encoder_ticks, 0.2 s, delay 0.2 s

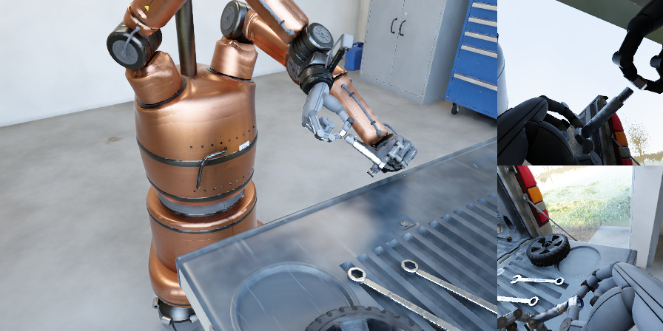R joints -36 51 -17 90 96 -48 16, 646 -47 991, 82 19 -54, 8 -97 -22, 7, tips 15 25 91, 15 51 91, 5 38 54, -8 36 48. L joints -6 93 -34 35 -32 -80 78, 718 -25 953, 31 -95 -10, -52 -8 -85, 7, tips 16 -25 90, 16 -51 91, 5 -38 52, -8 -36 47. Torso joints 68. Camera 1070 -562 1326, -69 50 -52, 59 81 -1
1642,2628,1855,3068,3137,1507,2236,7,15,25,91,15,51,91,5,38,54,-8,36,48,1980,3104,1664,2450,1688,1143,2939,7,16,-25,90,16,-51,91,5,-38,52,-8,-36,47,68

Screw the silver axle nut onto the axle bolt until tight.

1646,2622,1853,3075,3122,1525,2234,0,15,29,89,16,47,90,5,38,54,-8,36,48,1979,3103,1664,2451,1688,1142,2939,0,17,-32,88,17,-43,87,5,-38,52,-8,-36,47,68
